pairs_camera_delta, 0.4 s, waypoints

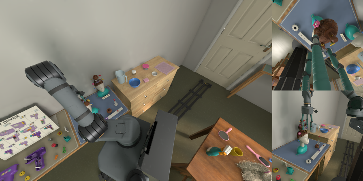R -472 119 786, 4 62 79, -66 -58 48, 68. Base. Camera 980, 0 -61 -79

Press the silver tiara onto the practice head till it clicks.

position x=+1 y=+8 z=+10 rotation rx=-1.0 ry=-0.2 rz=+1.4 grip=-3 | base forward=+0 left=+0 turn_left=+0.0
